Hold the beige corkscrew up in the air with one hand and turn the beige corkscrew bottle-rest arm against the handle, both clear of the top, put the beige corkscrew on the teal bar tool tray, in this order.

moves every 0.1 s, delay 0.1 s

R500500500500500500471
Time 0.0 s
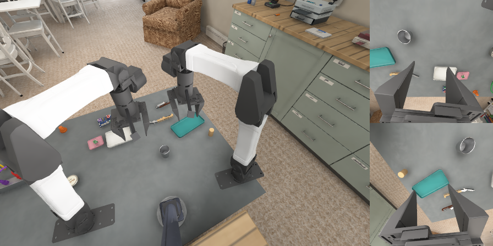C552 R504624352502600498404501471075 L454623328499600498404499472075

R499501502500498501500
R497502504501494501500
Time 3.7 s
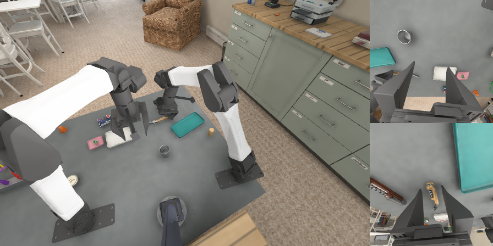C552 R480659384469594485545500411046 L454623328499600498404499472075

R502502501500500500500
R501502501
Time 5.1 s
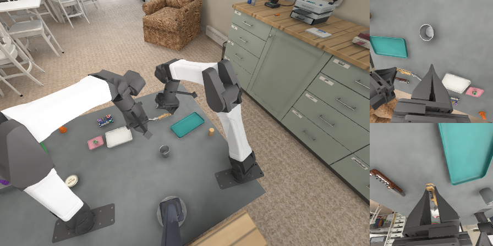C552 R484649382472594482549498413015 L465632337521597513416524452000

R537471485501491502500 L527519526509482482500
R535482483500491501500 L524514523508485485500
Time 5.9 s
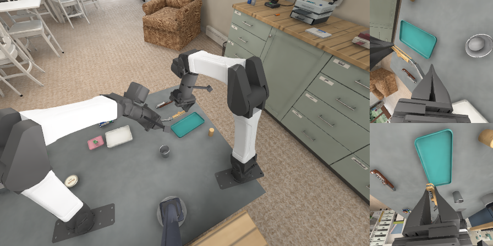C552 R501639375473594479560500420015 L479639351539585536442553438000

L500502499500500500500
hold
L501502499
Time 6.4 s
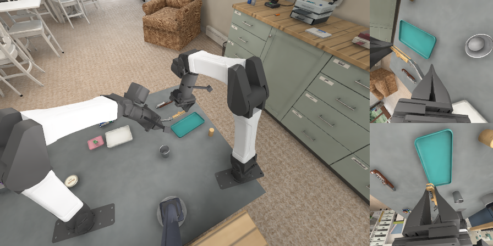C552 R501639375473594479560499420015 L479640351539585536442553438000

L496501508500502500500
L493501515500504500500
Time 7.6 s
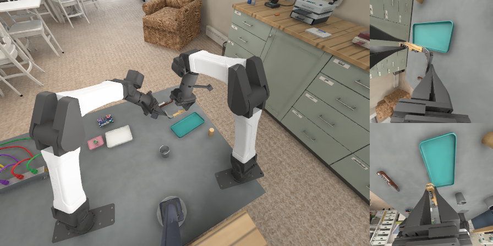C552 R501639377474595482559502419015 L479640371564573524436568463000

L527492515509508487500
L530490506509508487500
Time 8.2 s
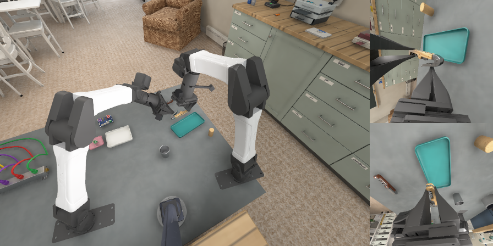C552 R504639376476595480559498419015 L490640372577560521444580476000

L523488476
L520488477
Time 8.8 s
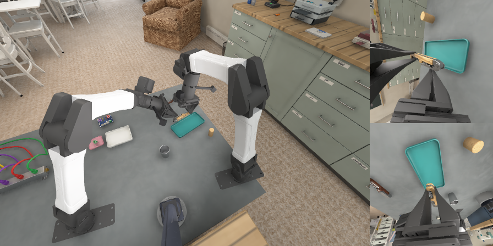C552 R506638372479595475559491420015 L494640368577559523445581479000

L509490488498505495500
R482498511 L500490493498504496500
R485501512506498509500 L487491500498500497500
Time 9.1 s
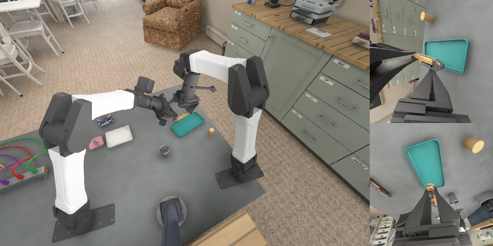C552 R505638372479594475559492420015 L494640368577559523445581479000

R491506511505497507500 L473492505498496498500
R504516508503497505500 L462489497498491500500
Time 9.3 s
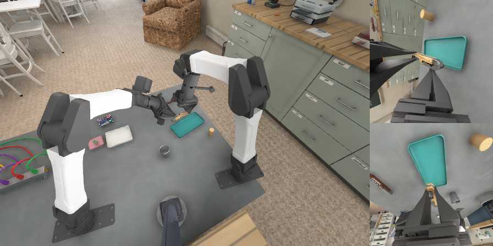C552 R504639374475594477560497420015 L490640369577559525445580477000

R516526505501498503500 L454486485497488503500
R520532504500498502500 L456485468496490509500
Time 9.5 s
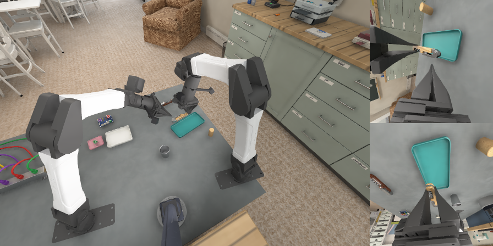C552 R505643375473594477562499422015 L481638368574561529446579472000

R516532503 L463486457495495513540
R510526502 L468490449494500516540
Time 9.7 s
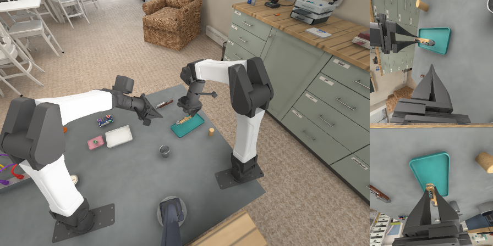C552 R509650376473594477563499422015 L473635362567567532442575466000

R505522501 L472494447493503517540
R502516500500500501500 L477498458494503514540
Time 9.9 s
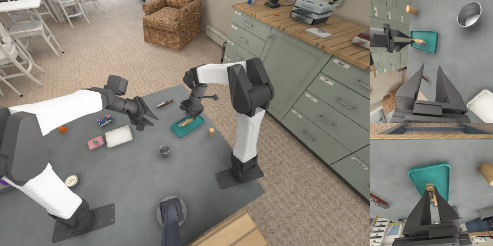C552 R511655376473594478563500423015 L467633352560575529434566464043

R501512499 L483499470496502509524
L491500484
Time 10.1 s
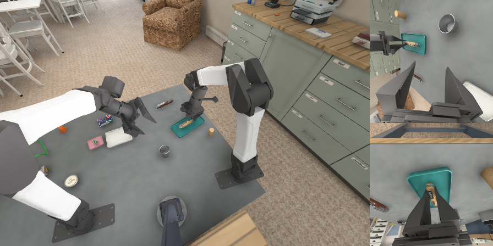C552 R512658376473594478563500423015 L463633344554581524428559463075

L498499492500501502500
hold
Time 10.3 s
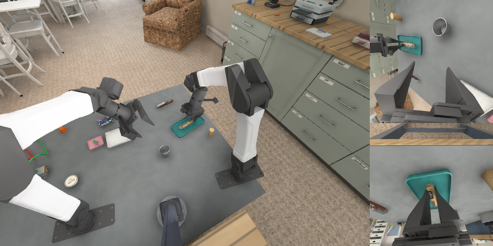C552 R512659376473594478563500423015 L462633341552582523427557463075

hold
R499499500
R499498500500500501517
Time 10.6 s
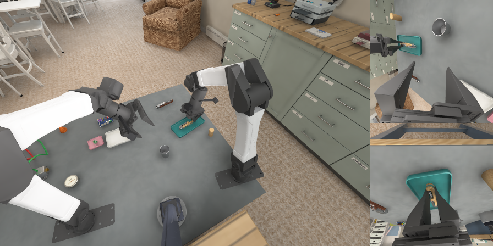C552 R512659376473594478563500423015 L462633341552582523426557463075

L499499500
R499497500
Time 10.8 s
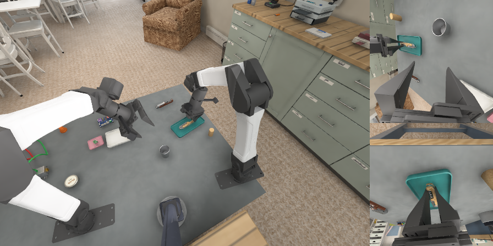C552 R512659376473594477563500423026 L462633341552582523426557463075

R499493500 L500499499
R499487501500500501518
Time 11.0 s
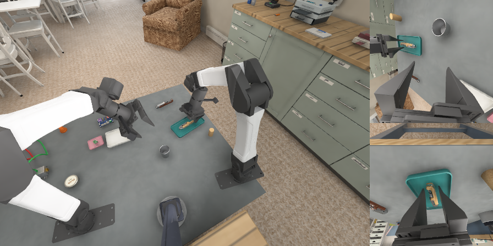C552 R512659376473594477564500423032 L462633341552582523426557463075

R498474501500500501500
R498462501
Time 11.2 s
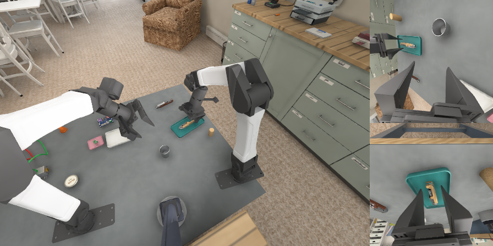C552 R511657376473593477564499423050 L462633341552582523426557463075

R498456500
R500459500
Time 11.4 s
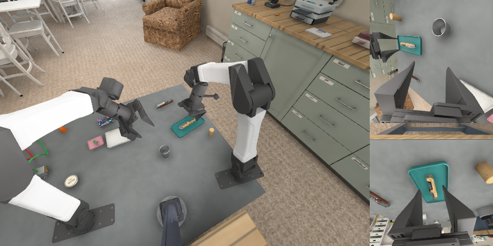C552 R511650376473593477564500423050 L462633341552582523426557463075

R499472498
R499487499
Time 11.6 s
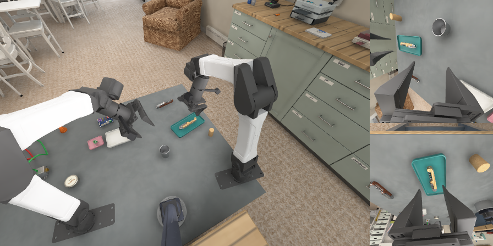C552 R512642376473594478563500423050 L462633341552582523426557463075

R500495500
hold
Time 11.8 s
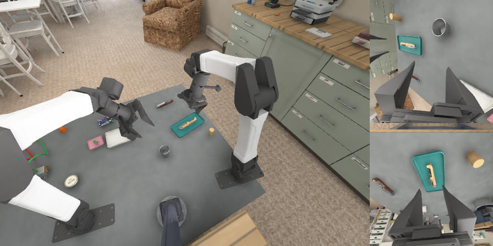C552 R512639376473594477563500423050 L462633341552582523426557463075

R499498500
hold
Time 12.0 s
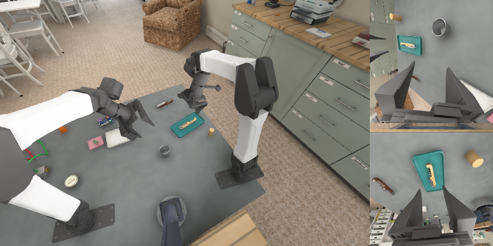C552 R512639376473594477563500423050 L462633341552582523426557463075

hold
hold
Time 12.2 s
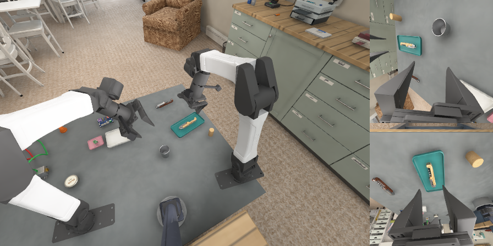C552 R512639376473594477563500423050 L462633341552582523426557463075

hold
hold
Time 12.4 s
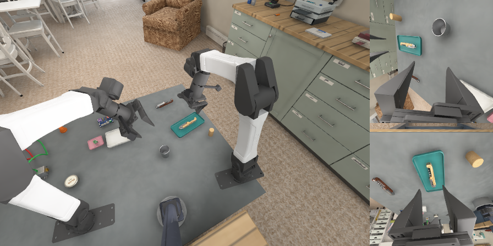C552 R512639376473594477563500423050 L462633341552582523426557463075

hold
hold
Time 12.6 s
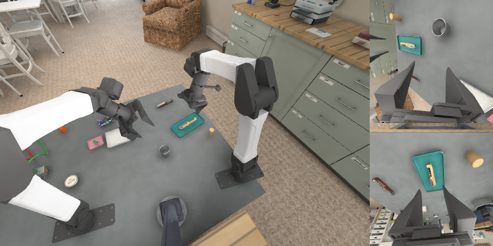C552 R512639376473594477563500423050 L462633341552582523426557463075

done
